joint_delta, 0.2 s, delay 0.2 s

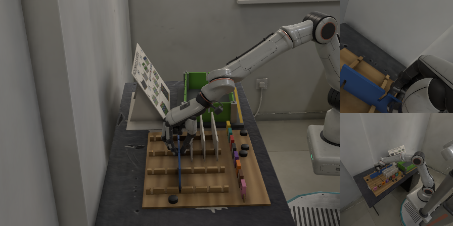R joints -31 23 91 -39 34 35, 689 341 96, 7 1 -100, 98 16 7, 5, tips 21 53 177, 34 78 179, 9 79 178, -14 57 94, -30 55 85. Torso joints 336. Base. Camera 462 1778 941, 16 -89 -43, -99 -16 -3

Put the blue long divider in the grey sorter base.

R500494491508516482495t502521493i497489496m499491495r500500496l501500496 B500500500
